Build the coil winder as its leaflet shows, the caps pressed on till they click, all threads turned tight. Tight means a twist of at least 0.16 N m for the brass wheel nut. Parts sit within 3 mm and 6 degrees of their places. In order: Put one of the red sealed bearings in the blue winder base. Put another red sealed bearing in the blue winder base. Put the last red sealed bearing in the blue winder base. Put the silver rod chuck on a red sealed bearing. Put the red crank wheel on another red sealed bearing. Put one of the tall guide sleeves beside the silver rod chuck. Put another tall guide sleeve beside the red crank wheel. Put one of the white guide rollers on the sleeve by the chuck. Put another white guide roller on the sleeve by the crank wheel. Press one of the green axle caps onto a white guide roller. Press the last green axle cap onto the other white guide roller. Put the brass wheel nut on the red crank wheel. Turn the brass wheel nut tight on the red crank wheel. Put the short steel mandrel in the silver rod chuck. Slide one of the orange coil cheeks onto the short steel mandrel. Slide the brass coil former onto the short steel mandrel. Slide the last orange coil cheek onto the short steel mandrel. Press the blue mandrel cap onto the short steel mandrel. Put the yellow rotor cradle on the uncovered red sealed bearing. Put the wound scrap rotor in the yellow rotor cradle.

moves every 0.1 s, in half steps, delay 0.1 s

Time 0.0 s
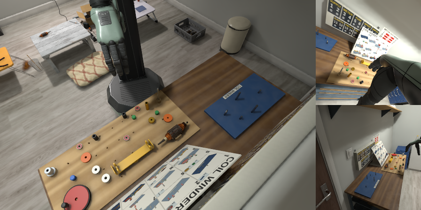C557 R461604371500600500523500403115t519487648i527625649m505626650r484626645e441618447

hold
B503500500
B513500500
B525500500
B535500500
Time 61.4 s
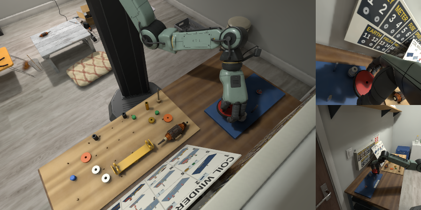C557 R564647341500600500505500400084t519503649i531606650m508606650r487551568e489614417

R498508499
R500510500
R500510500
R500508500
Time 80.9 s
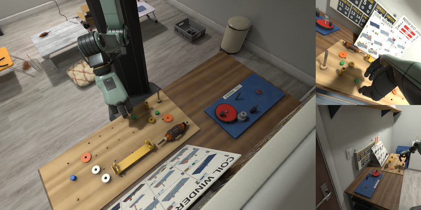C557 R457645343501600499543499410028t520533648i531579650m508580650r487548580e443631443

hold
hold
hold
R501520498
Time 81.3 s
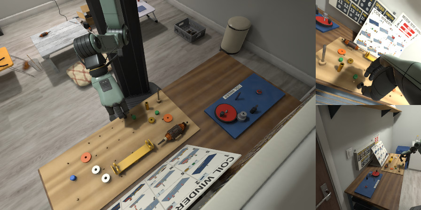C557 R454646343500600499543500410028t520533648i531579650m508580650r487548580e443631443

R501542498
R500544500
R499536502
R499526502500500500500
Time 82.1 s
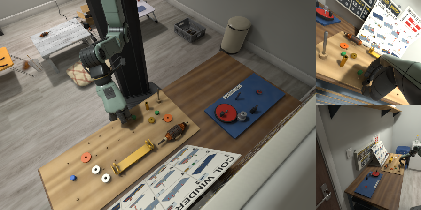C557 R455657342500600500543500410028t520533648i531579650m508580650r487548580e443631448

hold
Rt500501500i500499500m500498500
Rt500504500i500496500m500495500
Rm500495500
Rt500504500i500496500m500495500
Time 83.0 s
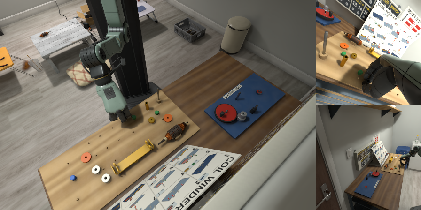C557 R455657342500600500543500410013t520539648i531572650m508570650r487548580e443631448

Rt500503500i500496500m500494500
Rt500499500i500495500m500499499
Rt500503499i499499499m500498498
Rt500510497i499498498m499496497r500501497
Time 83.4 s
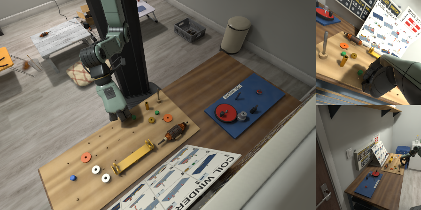C557 R455657342500600500543500410010t520539649i531568650m508567650r487548580e443631448

Rt501515496i499497498m499494498r500500496
Rt501511497m500496499
R500498500t501509498r500500497
R502484501t500508498i499495499m500495498r500500497
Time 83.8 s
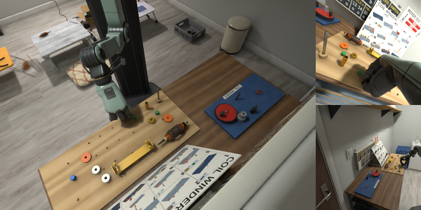C557 R455657342500600500543500410007t520542648i531570649m508566650r487548576e443631448

R505468498r500500497
R523460498500498500500r500501497
R548458496r500501497
R573466495500496500500t500510497r500501497
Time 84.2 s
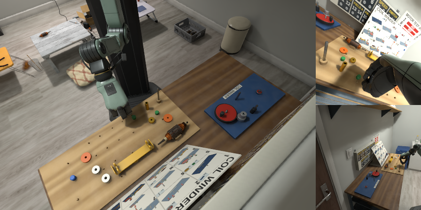C557 R458650342500600499543500410007t520542648i531569650m508566650r487549572e443631445

R594476493500494500500t500511497i498494498r500501497
R601484492500494500500t501513496m499494497
R602490495499494497500i498493498r500501498
R602492495499494497500i499493497r500502499
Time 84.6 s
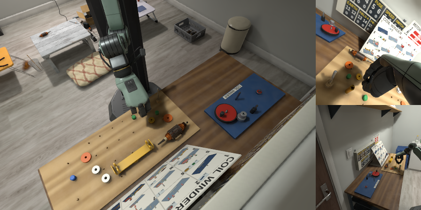C557 R479645341499600499547500412006t520542648i530569650m508566650r487550568e445631439

R601492497499492497500m500494497
R602492499499492497500
R603494502499492497500
R601494506499492497500
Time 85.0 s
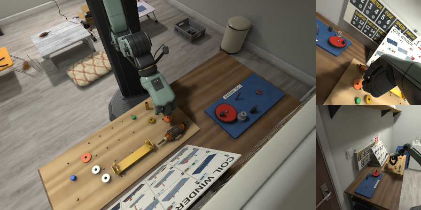C557 R502644340500600499552499414006t520542648i531569649m508566649r487552568e450630433

R600492508499492497500
R601492510499492497500
R600492514499492497500
R599492516499492497500
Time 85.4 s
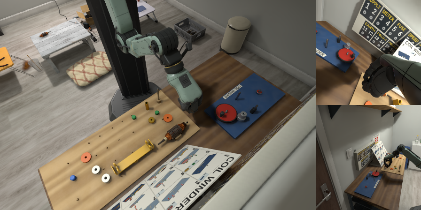C557 R525642342500600498557499418006t520542648i531569649m508566649r487552568e458628426

R599492520499494497500
R598492526498494499500
R596492530498492499500
R595492534499492497500
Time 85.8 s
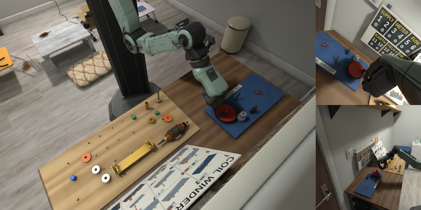C557 R547641347500600498561498421006t520542648i531569649m508566649r487552568e469624422

R593492537499494497500t500513496
R592492539499494497500
R588494539499494497500
R571496533
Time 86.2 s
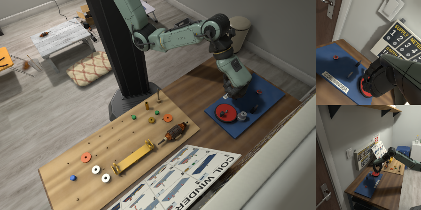C557 R568639355501600497565497424006t520542648i531569649m508566649r487552568e480620421

R552500525499498497500
R536506517
R520510509
R507508503
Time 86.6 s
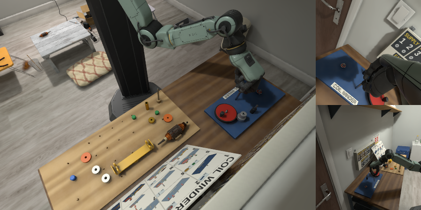C557 R579640361502600497566496425006t520542648i531569649m508566649r487552568e487618422

R502502501
hold
hold
R500502500
R499504497
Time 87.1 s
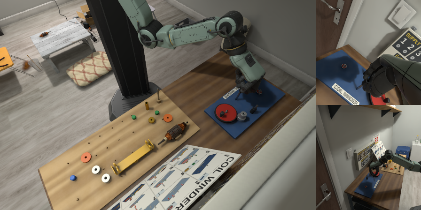C557 R580640361503600497566496425006t520542648i531569649m508566649r487552568e487618422

R499508497
R501510498
R500512500
R500512500
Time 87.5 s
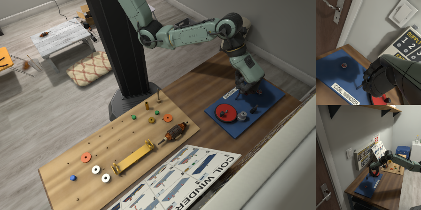C557 R580642360503600497566496425006t520542648i531569649m508566649r487552568e486618422

R497514501m500495498
R500500500500500500500
hold
hold
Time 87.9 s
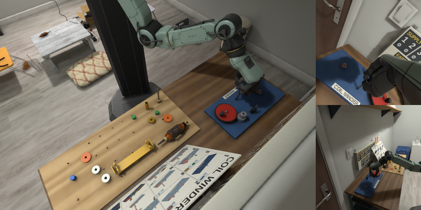C557 R580642360503600497566495425006t520542648i531569649m508566650r487552568e486618422

hold
hold
R498502499
Rt499511496i499494498m500495498
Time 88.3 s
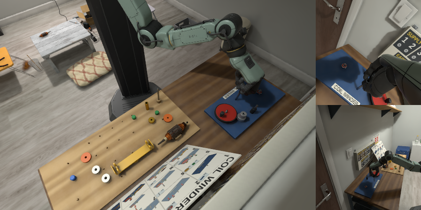C557 R580642360503600497566495425006t520542648i531569649m508566650r487552568e486618422

R497502501501500503500t499509497i499495499m500496499
R497504501t500511496i499494498m500495498
R500504500t500512496i498493498
R502502501
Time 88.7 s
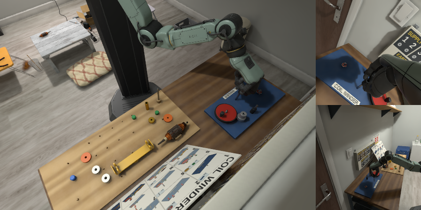C557 R580643360502600497566496425006t519542648i531569650m508567650r487552568e486618422

R502502501t500513496m499494497
R500504500t501513496
R500504500
R500506500
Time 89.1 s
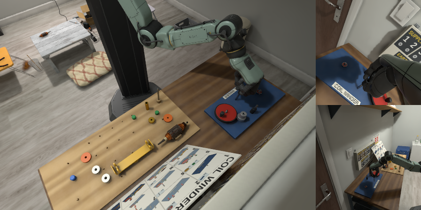C557 R580644360502600497566496425006t519542648i531569650m508566650r487552568e486618422

R500506500
R500506500
R500504500
R500504500
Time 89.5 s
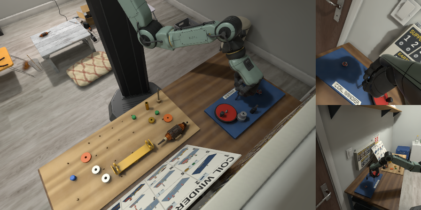C557 R580645360502600497566496425006t519542648i531569650m508566650r487552568e486618423

R500506500
R500506500
R500506500
R500506500
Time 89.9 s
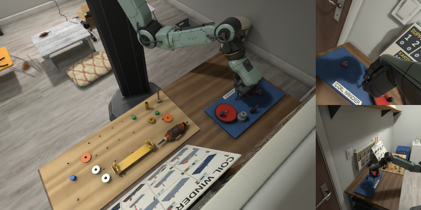C557 R580646360502600497566496425006t519542648i531569650m508566650r487552568e486618423

R500506500
R500504500
R500504500
R500506500
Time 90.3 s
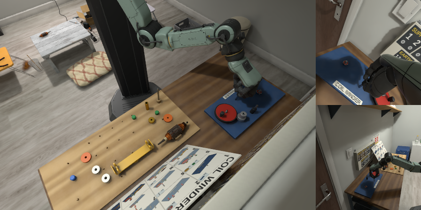C557 R580647360502600497566497425006t519542648i531569650m508566650r487552568e485619423

R500506500
R500504500
R500504500
R500506500
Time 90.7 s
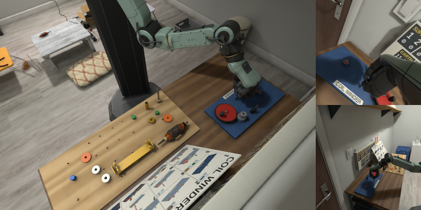C557 R580648360502600497566496425006t519542648i531569650m508566650r487552568e485619423

R500506500
R500504500
R500504500
R500506500
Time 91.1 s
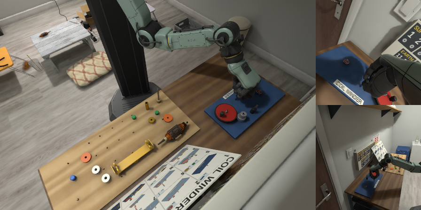C557 R580650360502600497566496425006t519542648i531569650m508566650r487552568e485619423

R500506500
R500506500
R500506500
R500504500
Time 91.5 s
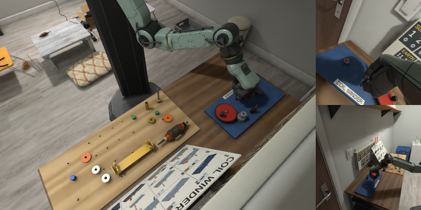C557 R580651360502600497566497425006t519542648i531569650m508566650r487552568e484619424

R500504500
R500506500
R500506500
R500504500
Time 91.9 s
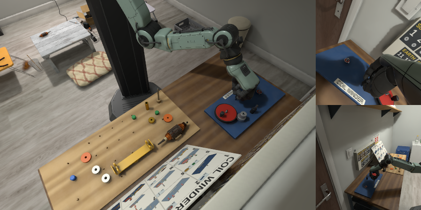C557 R580652360502600497566496425006t519542648i531569650m508566650r487552568e484619424

R500504500
R500506500
R500506500
R500506500
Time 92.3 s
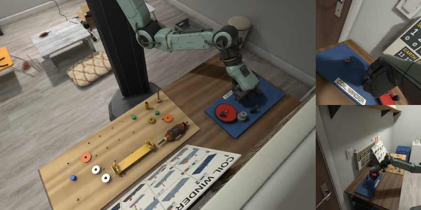C557 R580653360502600497566496425006t519542648i531569650m508566650r487552568e484619424

R500506500
R500506500i499492497m500495498
R500506500
R500506500
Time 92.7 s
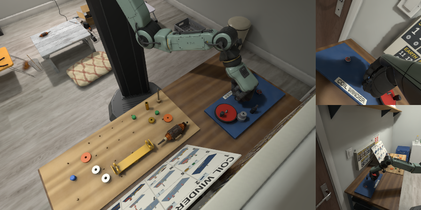C557 R580654360502600497566496425006t519542648i531569650m508566650r487552568e484620424

R500506500t501512497
R500504500t501508498i498495498m500497499
R500504500
R500506500
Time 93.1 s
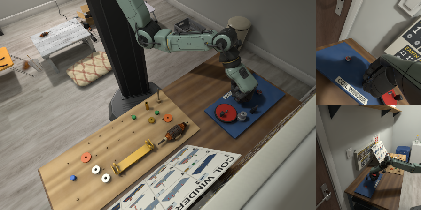C557 R580656360502600497566496425006t519542648i531568649m508566650r487552568e483620424

R500506500
R500506500
Rt502511497i499494498m500496498
Rt502512496i499493498m500495498
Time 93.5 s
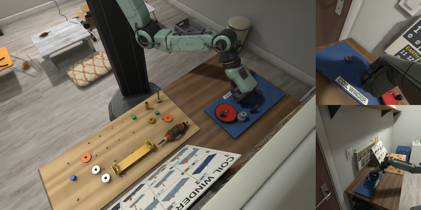C557 R580656360502600497566496425007t519542648i530569649m508566650r487552568e483620424

R500506500t502513496
R500504500
R500502500
R499502502i498493497
hold
R502500501
R504502502
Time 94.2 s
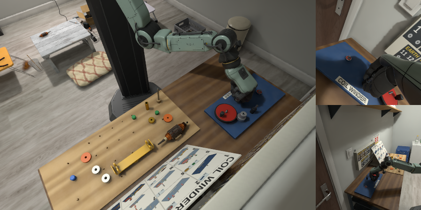C557 R580656360502600497566496425006t519542648i530569649m508566650r487552568e483620424

R501504503t501510497i499494498m500496498
hold
R502504501t501511497
R503506499t502513496i499493498m500495498
hold
R502508501
